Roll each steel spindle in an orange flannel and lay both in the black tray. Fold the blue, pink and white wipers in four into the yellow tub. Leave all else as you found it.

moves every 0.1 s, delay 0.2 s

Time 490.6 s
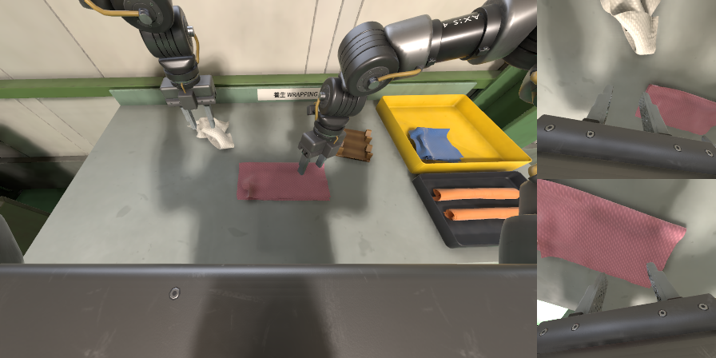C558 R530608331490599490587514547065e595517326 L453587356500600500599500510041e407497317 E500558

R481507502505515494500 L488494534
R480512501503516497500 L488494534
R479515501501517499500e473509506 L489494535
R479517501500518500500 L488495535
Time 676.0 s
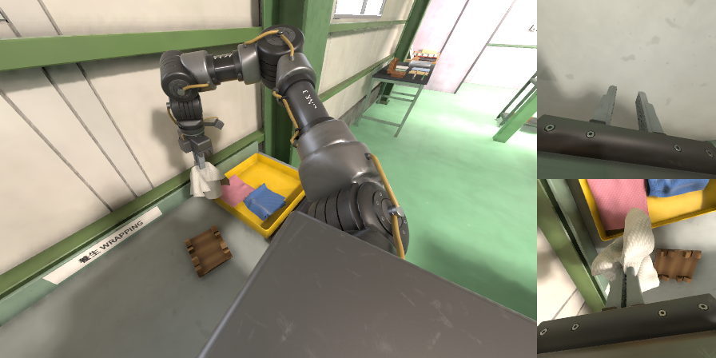C542 R440595376492600505578509438003e505515373 L375611196499600500413499450031e379527137 E442542

R478503474500482499500e474495487
R477504473500482499500e474495485
R476504472500482499500
R475505471500482499500
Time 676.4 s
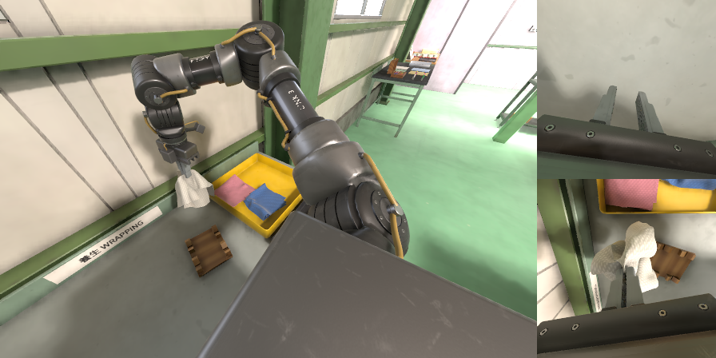C542 R430596365493600504592508461003e495513369 L375611196499600500413499450031e379527138 E442542

R476505471500482499500
R476505472500482499500
R476505472500482499500
R476505472500482499500
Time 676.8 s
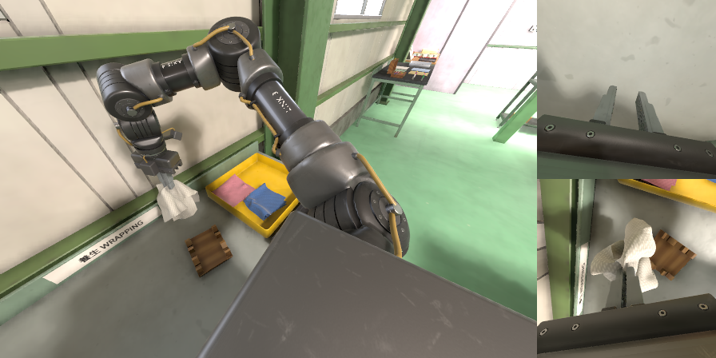C542 R420598353494600503599506486003e483512362 L375611196499600500413500450031e380527138 E442542

R476505471500482499500
R476505471500482500500e474498475
R476505472500482500500e474499474
R476504472500482499500
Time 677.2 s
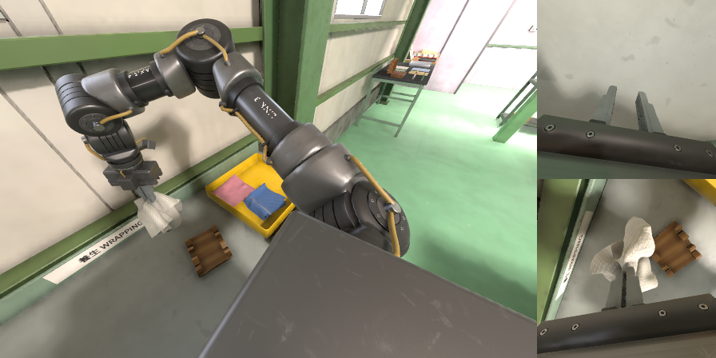C542 R410600341496600501599504512003e471513353 L375611196499600500413499450031e379527138 E442542

R476505472500482499500
R476505472500482499500
R476505472500482499500
R476505472500482499500
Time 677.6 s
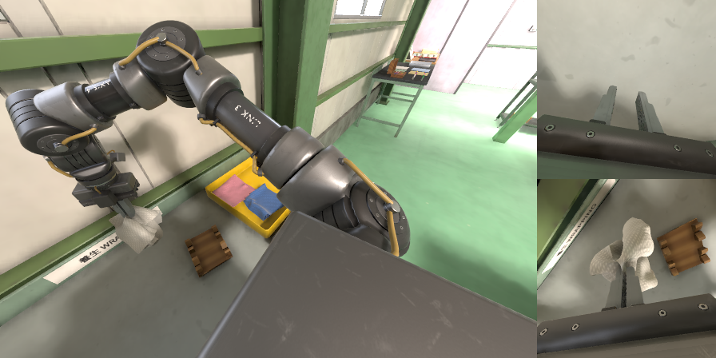C542 R400603330497600500593503537003e461514342 L375611196499600500413500450031e379527138 E442542

R476505472501482499500
R478504475501484499500
R480504477500486500500
R485503482500489500500
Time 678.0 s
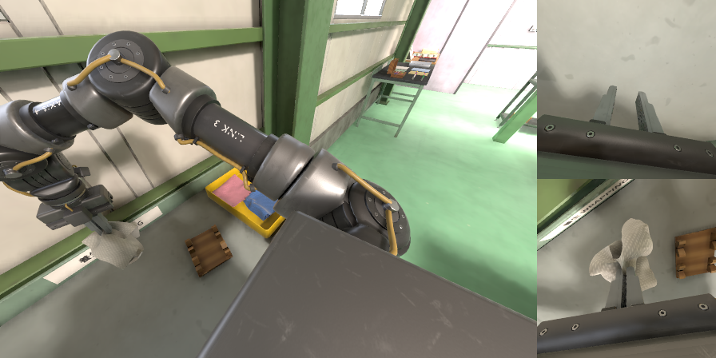C542 R390605318499600500580501560003e451517328 L375611196499600500413500450031e379527138 E442542

R490503488500492500500
R495501494500495500500
hold
hold
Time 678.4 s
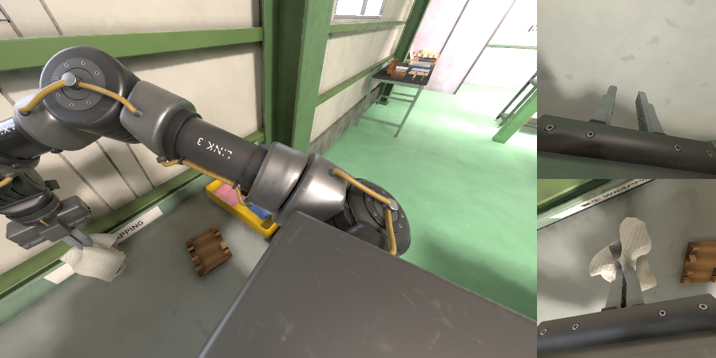C542 R383606310500600500569500572003e445520317 L375611196499600500413500450031e380527138 E442542

hold
hold
R500500500
hold
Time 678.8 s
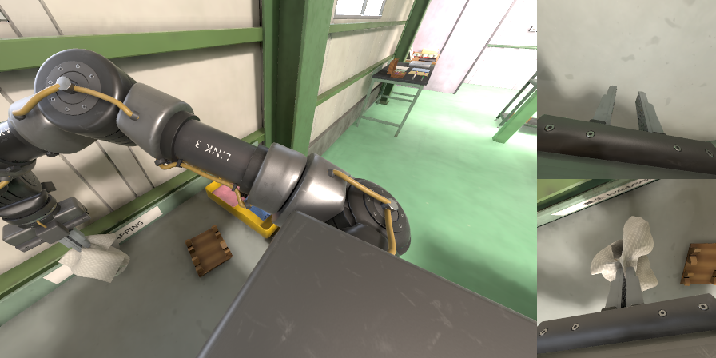C542 R382606309500600500568500574003e445520316 L375611196499600500413500450031e379527138 E442542

E501501
E515505
E542513
E576523
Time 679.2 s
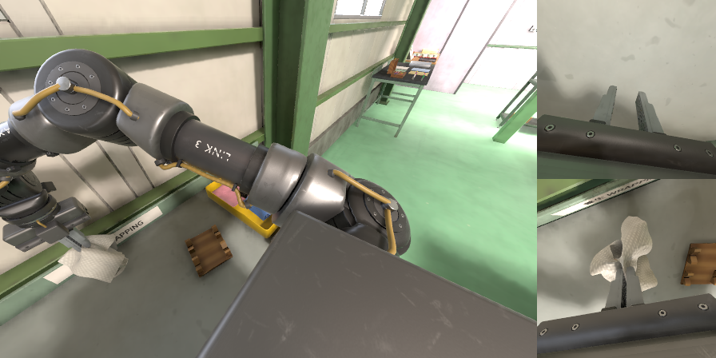C542 R382606310500600500568500573003e445520316 L375611196499600500413500450031e379527138 E442542

E607532
E628539
E635541
E625538
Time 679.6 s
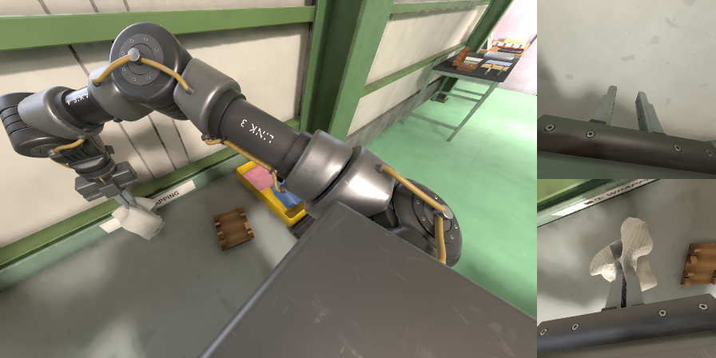C546 R406605338500600500584500554003e468519329 L370610230500600500403500474031e359525173 E457546

E602531
E567520
hold
hold
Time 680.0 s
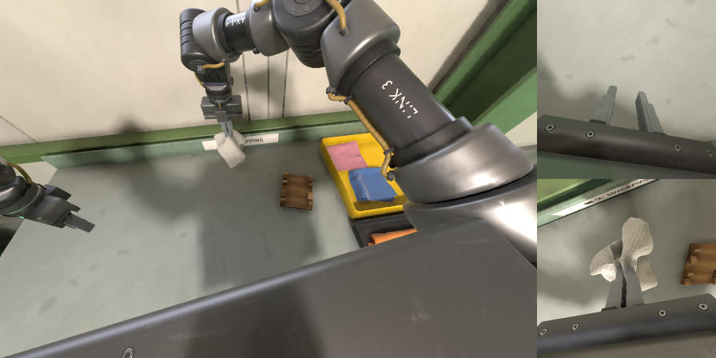C556 R474602374500600500600500503003e522516334 L387607300500600500404500528031e348523256 E488556

hold
hold
hold
hold
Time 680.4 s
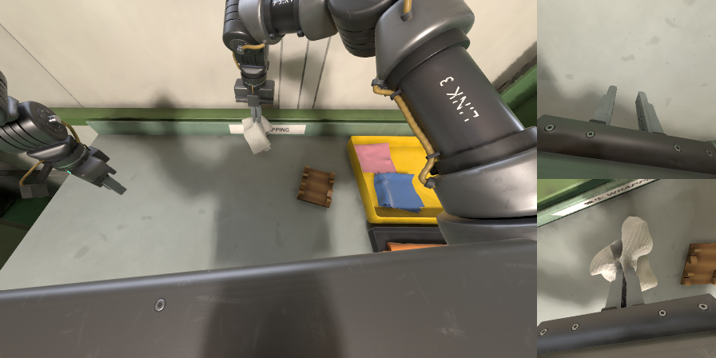C558 R490602376500600500600500490003e534516331 L396607313500600500408500539031e352522275 E495558

hold
hold
hold
R500505500500498500500
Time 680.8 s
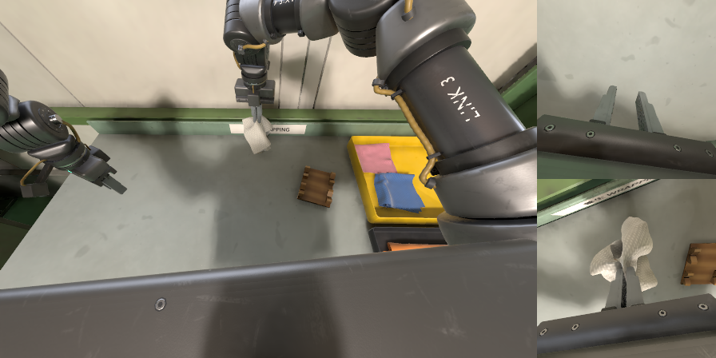C558 R491602376500600500600500490003e534516331 L396607314500600500408500539031e352522275 E495558

R499510500499496500500
R498517500499495500500
R498520500499494500500
R499522497498494500500e497519505
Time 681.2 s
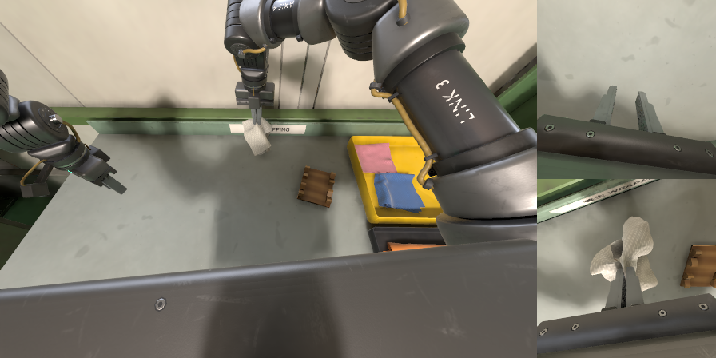C558 R490605377500600500600500494003e533517331 L396607314500600500408500539031e352522275 E495558

R498521493497494500500e498520505
R499519488495495500500e498518504
R499516484493497500500
R499512480492498500500
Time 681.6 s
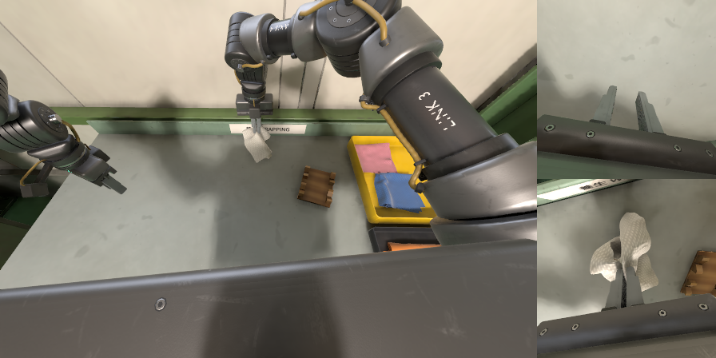C558 R489614375500600496600500502003e532524333 L396607314500600500408500539031e352522275 E495558

R499510478492499500500
R500508477493499500500
R501508477493500499500
R501507476492500499500
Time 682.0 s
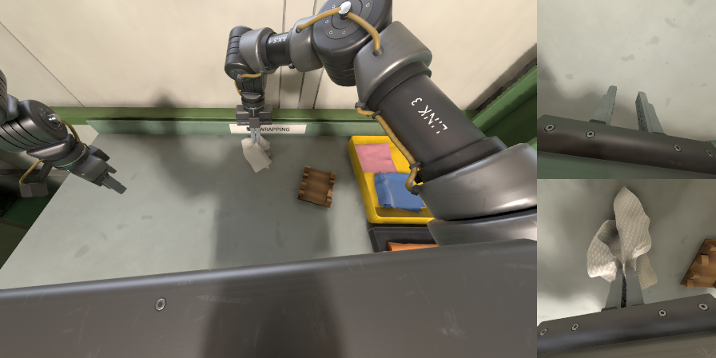C558 R489619366500599485600500504003e532528334 L396606314500600500408500539031e352522275 E495558

R500507476492500500500
R500505476493500500500
R501504476494500500500
R501504476494499500500
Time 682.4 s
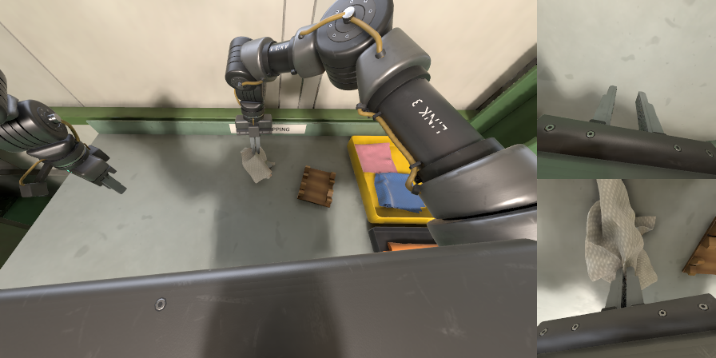C558 R489622357501597475600500504003e534530335 L396606314500600500408500539031e352522275 E495558

R501504476494500500500
R501503476493500499500
R501503477494500499500
R500503476494499500500
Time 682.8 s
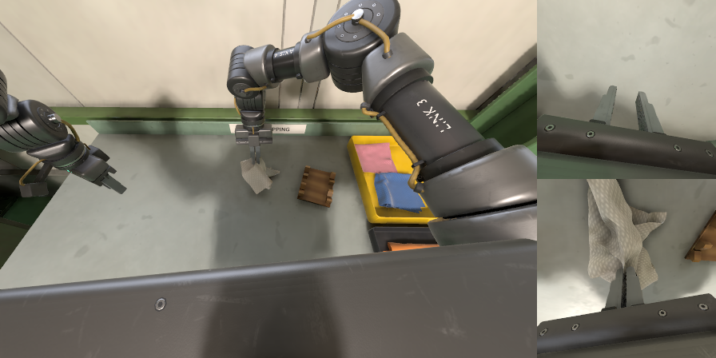C558 R489623347501594467600500504003e537532336 L396606314500600500408500539031e352522275 E495558

R501502476494500500500e508502503
R501502476495500500500e506502502
R501502477496500500500e507501502
R501502476496500500500e508506503
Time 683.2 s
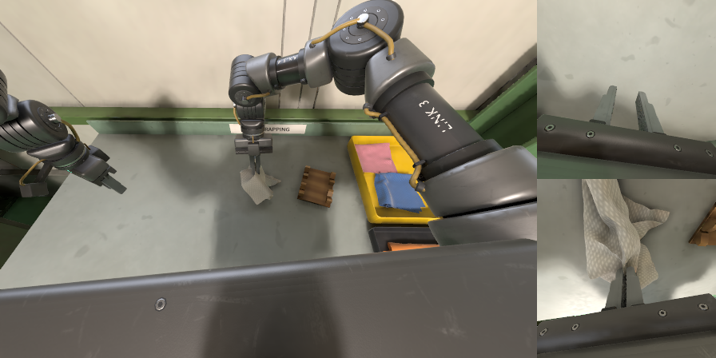C558 R490625337502591459600500504003e539534337 L396607314500600500408500539031e352522275 E495558

R501501477496500500500e508506503
R501500477496500500500
R501501476496499500500
R501501476496499500500
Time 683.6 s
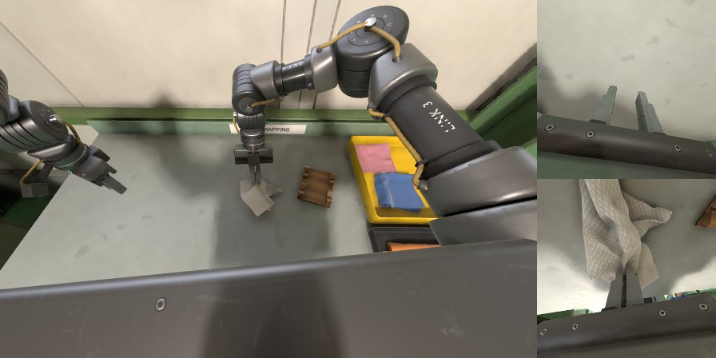C558 R490626327502589454600500504003e542536338 L396607314500600500408500539031e352522275 E495558

R501501477496500500500
R501501479496500500500
R501501481497500499500
R500500485498500500500
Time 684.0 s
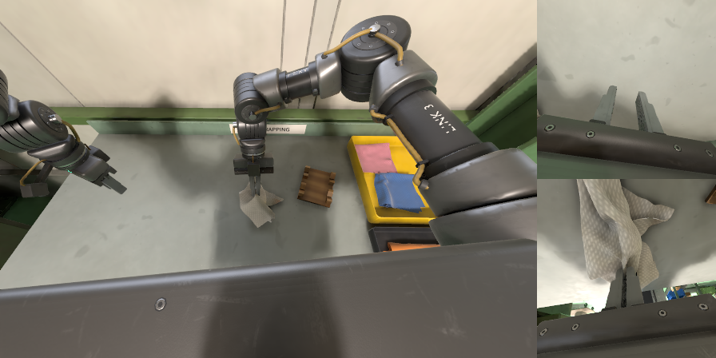C558 R490626317502586449600500504003e545538339 L396607314500600500408500539031e352522275 E495558

R500500489498500500500
hold
hold
R500500500
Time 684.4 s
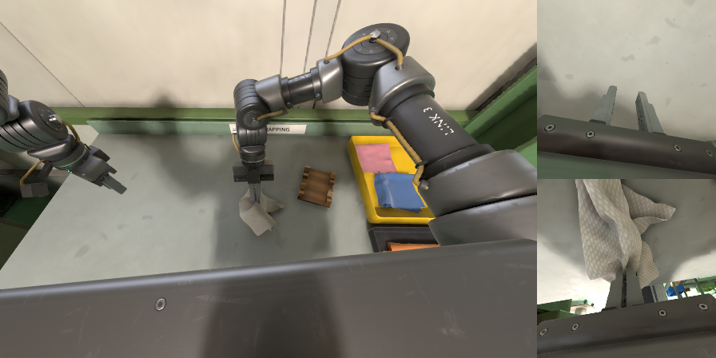C558 R490626311502585447600500504003e546541340 L396607314500600500408500539031e352522275 E495558

hold
hold
hold
hold
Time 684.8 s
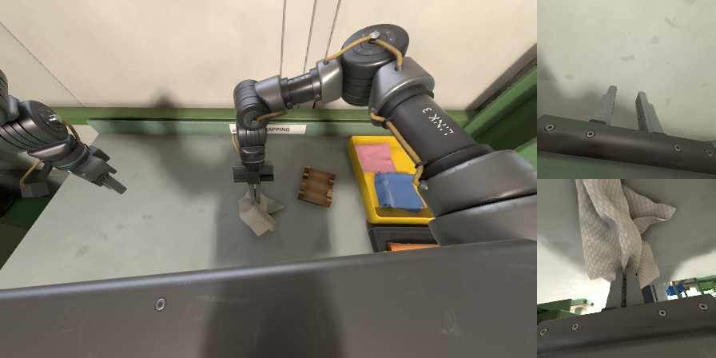C558 R490626311502584446600500504003e546541340 L396607314500600500408500539031e352522275 E495558

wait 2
R500505499503499500500
R500510499506499501500
R500513499507500501500
R500513500507500500500
R501513500507500500500
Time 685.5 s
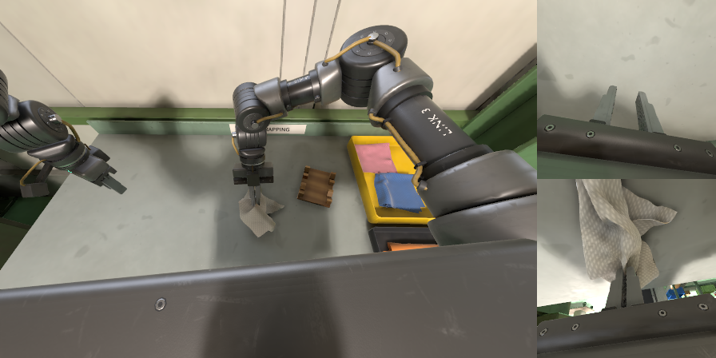C558 R490628311502587450600500505003e546542340 L396607314500600500408500539031e352522275 E495558

R500512500506500500511
R500508500504500501500
hold
R501500500500500500500
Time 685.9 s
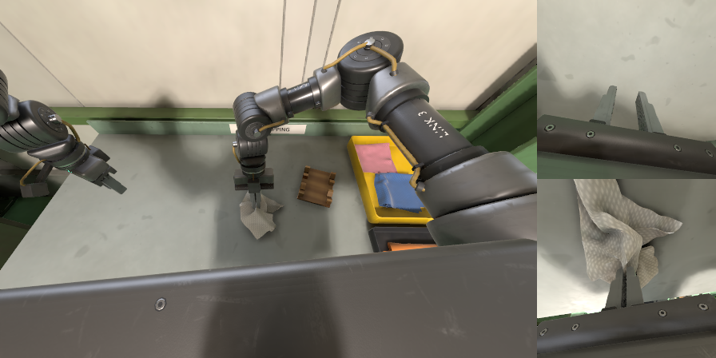C558 R490634311502591458600500504003e545544340 L396607314500600500408500539031e352522275 E495558

R500499500500500500516
R500499501
R500498501500500500514
R501497501
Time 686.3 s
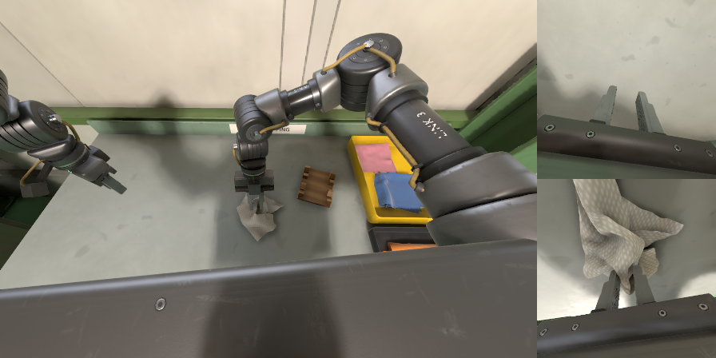C558 R490635311502591460600500505028e545544340 L396607314500600500408500539031e352522275 E495558

R500496502500500500504
R500493503
R500489504
R500484506
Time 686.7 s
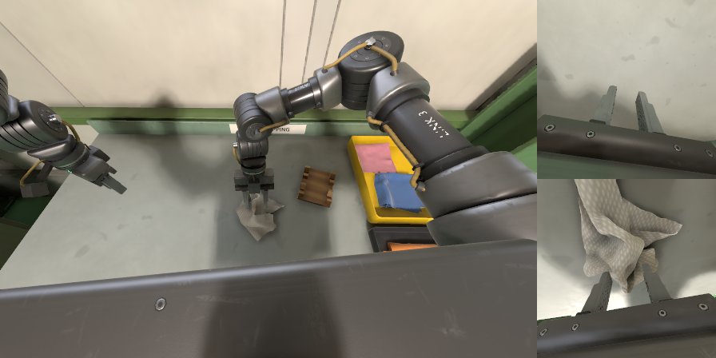C558 R490633312501591460600500505046e546543340 L396607314500600500408500539031e352522275 E495558

R500481509
R501483513502500500500
R502486517505500500500
R504485523508500500500
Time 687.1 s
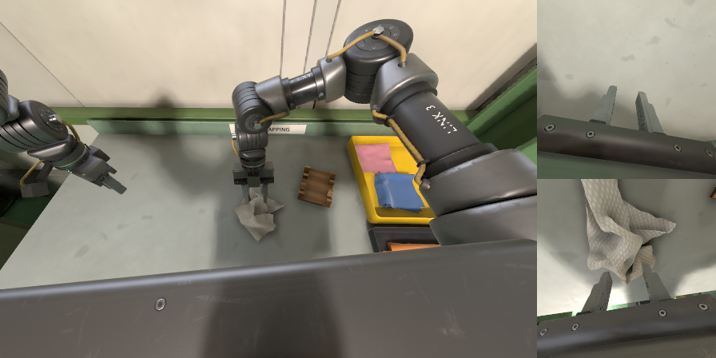C558 R490627314502592460600500505046e547539340 L396607314500600500408500539031e352522275 E495558

R505481529510500500500
R508479532511501500500e507472496
R511480531511502500497
R517482527510504500500
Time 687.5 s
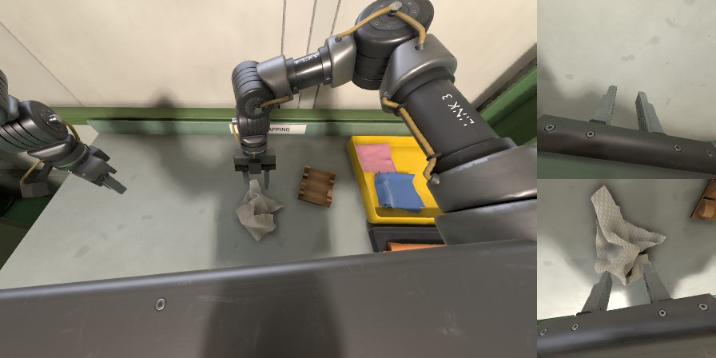C558 R491621324501595469600500504046e548531339 L396607314500600500408500539031e352522275 E495558

R523485524509506500500
R527487522507507500500
R529487520507508499500
R530487520507508499500
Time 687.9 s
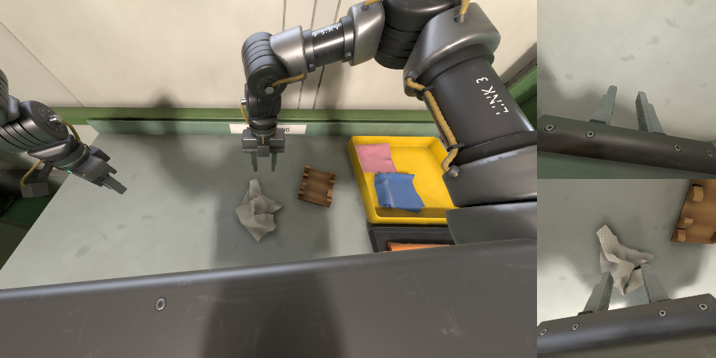C558 R498613335500599484600500499043e555522338 L396607314500600500408500539031e352522275 E495558

R529488519506508500497
R528489518506508500500
R525490516506507499500
R519492512504505499500
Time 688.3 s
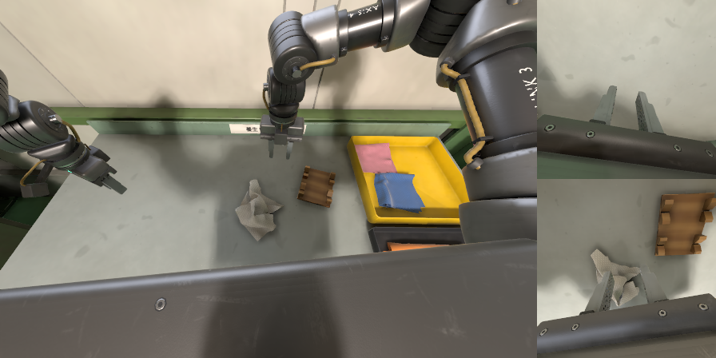C558 R510608344499600493599500487040e568517337 L396607314500600500408500539031e352522275 E495558

R514494509503504499500
R507497505e505494497
hold
hold
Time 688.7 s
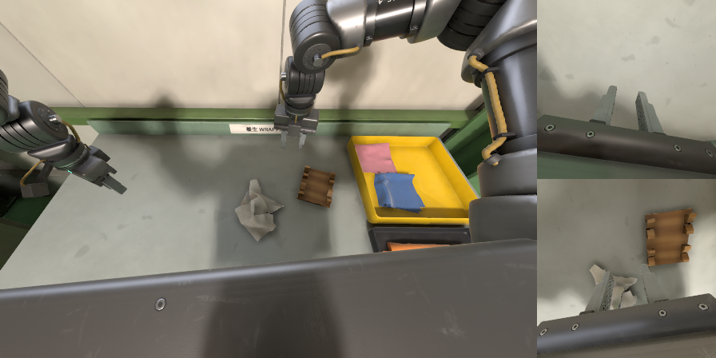C558 R519604349500600500598500479040e575515335 L396607314500600500408500539031e352522275 E495558

hold
R504500500500502500500 L510501499500503500500e506493507
R508499501500504500500 L521502499500507500503e512486515
R512498501500505500500 L533502499500511500500e518485524
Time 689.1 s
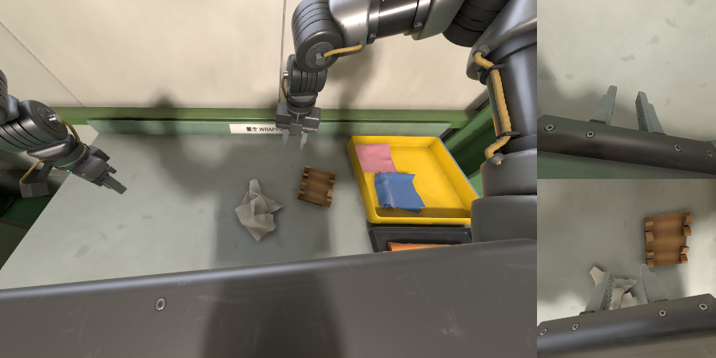C558 R519604350500600500598500479040e575513335 L396607314500600500408500539031e352522275 E495558

R515498502500507500500 L541502499500513500505e523488531
R516498502500508500500 L544503498500514500500e527491535
R516498502500508500500 L544503498500514500500e530492536
R515498502500508500500 L544503498500514499500e532493534
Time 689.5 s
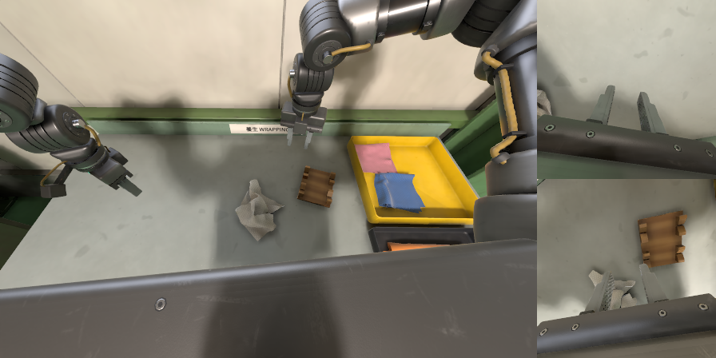C558 R524603350500600500596500471040e579513334 L408608313499600501414499552036e359517285 E495558

R515498502500507500500e513496495 L544504498499514499504e536494534
R516498501500508500500e513494494 L544504498499514500500
R516497501500508500500 L544504498500515500500
R516497502500508500500 L544505498500515499500
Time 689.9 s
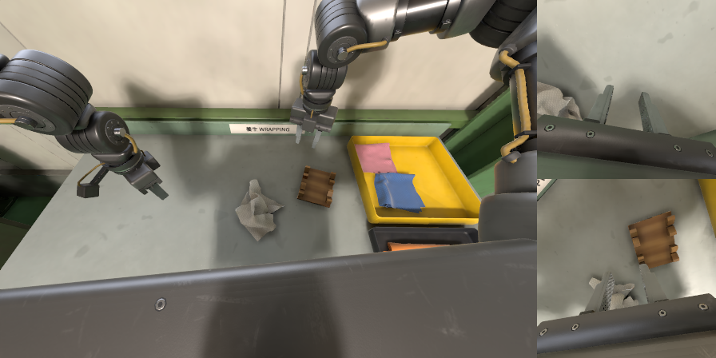C558 R530602351500600500592500461040e585513333 L427609312500600500427500568040e373513300 E495558

R516498502500507500500 L543506499500515499500
R515498502500508500500 L543508500500515499500
R515498502500508500500 L542509499500514500503
R515498502500508500500 L543510499500515500500e548506522
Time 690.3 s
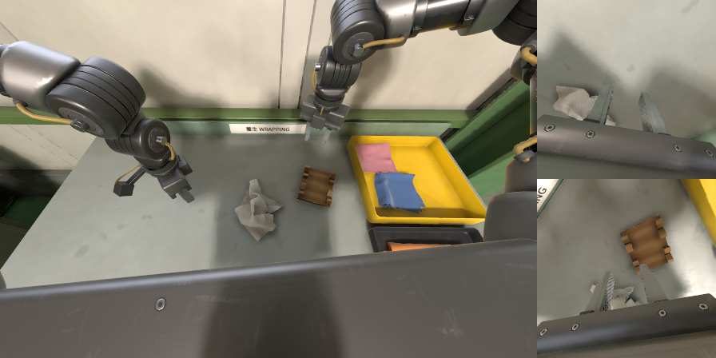C558 R537601352500600500587500450040e591512330 L445611312500600500443500582040e391513313 E495558

R516498501500507500500 L543510500500515500500e548505518
R516497501500508500500 L543510500500515499500e547507514
R516497502500508500500 L543510500500515499500
R515497502500508500500e510494493 L542510500500515500500
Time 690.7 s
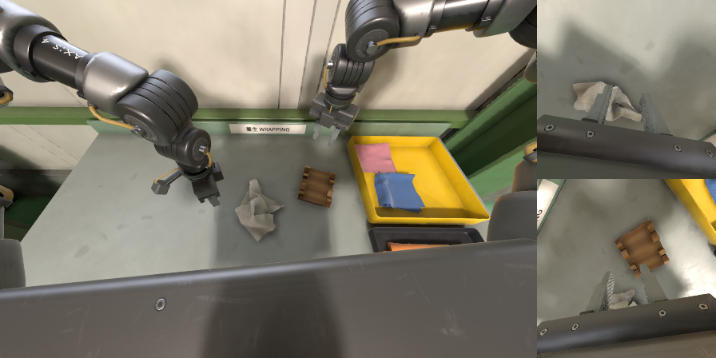C558 R543601353500600500581500441040e596512329 L463616311499600500462500593043e411516322 E495558

R514498502500507500500e507490492 L541510500500515500500
R514498501500507500500e507492493 L539509500500514500500
R512498501500506500500 L535508499500512499500
R510498501500505500500 L527506499501509499500
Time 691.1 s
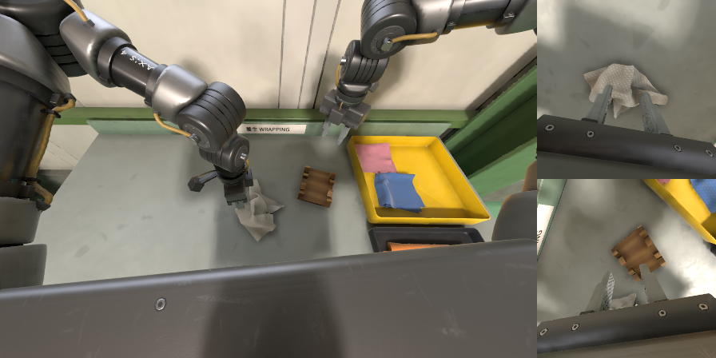C558 R550600353500600500573500432040e601510326 L481620311499600500484500599043e430520326 E495558

R507499501500504500500 L519504500501507499500
L510502501
L503501500500501500500
hold
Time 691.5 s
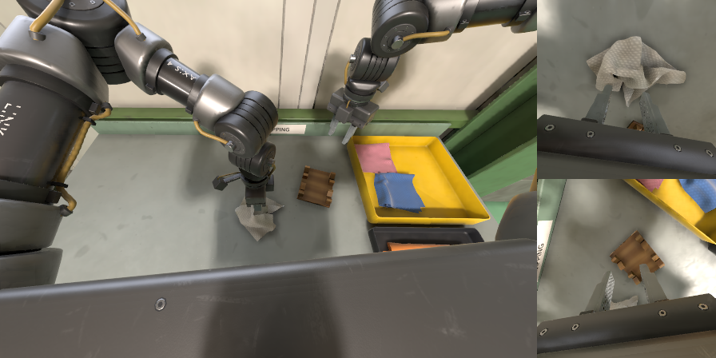C558 R554599354499600500568501427040e604510324 L493623311500600500498500600043e442523327 E495558

R500500500
L500500500500500500503
L504503502
L508508504500500500506
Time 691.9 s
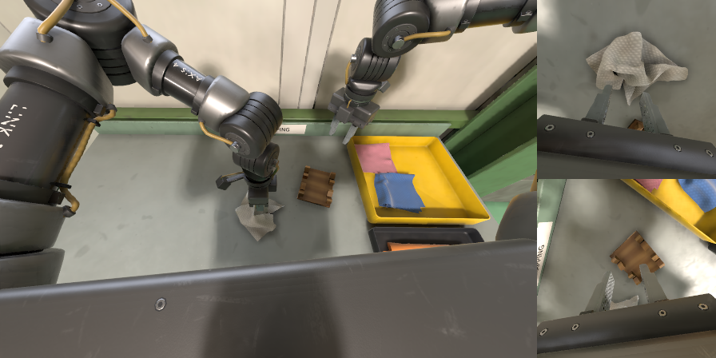C558 R554599354500600500568501426040e604510324 L494623311500600500499500600043e443523327 E495558

L512512506
L516515508
L518516509
L517516508500500500504
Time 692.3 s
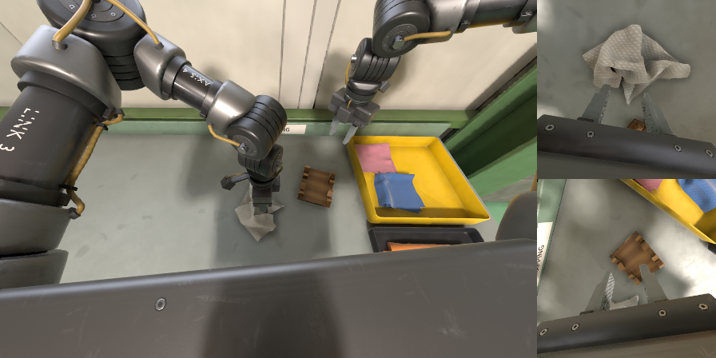C558 R554599354500600500568501426040e604510324 L497626313500600500499500600049e446526327 E495558

L516517508
L514519507
L512521506
L510522504e510516500
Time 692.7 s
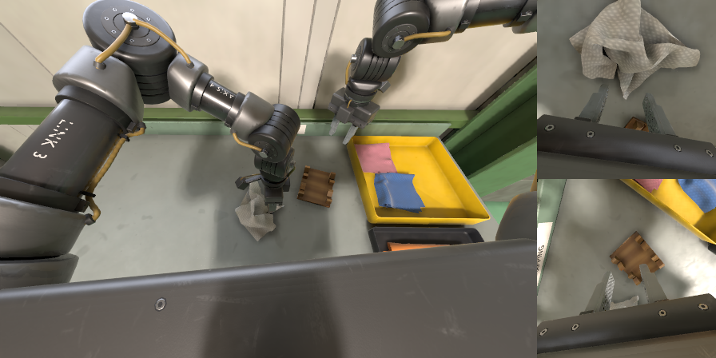C558 R554599354500600500568501426040e604510324 L504633316499600500499500600053e453532327 E495558

L507521503e510513499
L505520502
L503516502
L502511501
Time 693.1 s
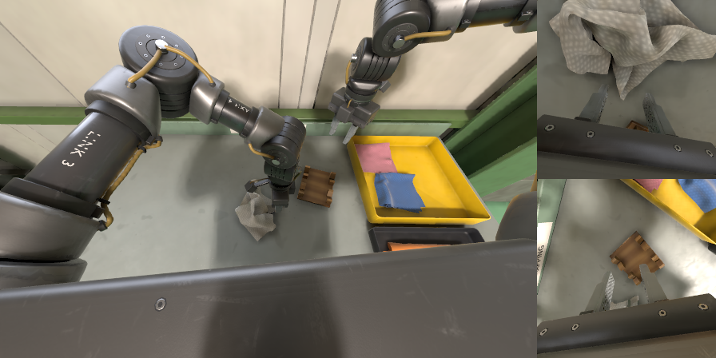C558 R554599354500600500568500426040e604509324 L508642318500600500499500600053e458539327 E495558

L501505500
hold
L500500500
hold
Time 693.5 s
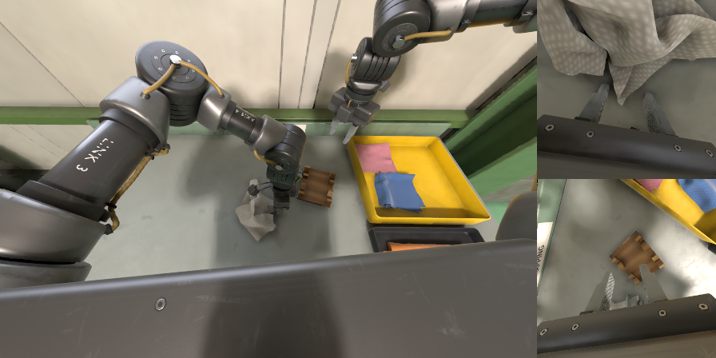C558 R554599354500600500568501426040e604509324 L509647319500600500499500600053e460543327 E495558

hold
L500501499
L500503499500500499497e496509501
L500504498e493512503
L499503498e495510502
Le498505501
